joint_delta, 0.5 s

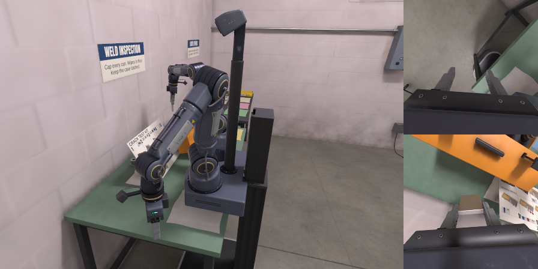R joints 6 31 -45 59 12 82 108, 478 -520 352, 7 4 -100, -48 88 0, 49. L joints 25 -8 -42 119 -17 49 -27, 140 498 238, 0 0 -100, 52 -85 0, 66. Torso joints 593. Base. Camera -132 993 804, 22 -89 -40, -97 -25 2

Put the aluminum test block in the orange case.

R432382436628442474510494 L500499501500500501501501 B500500500
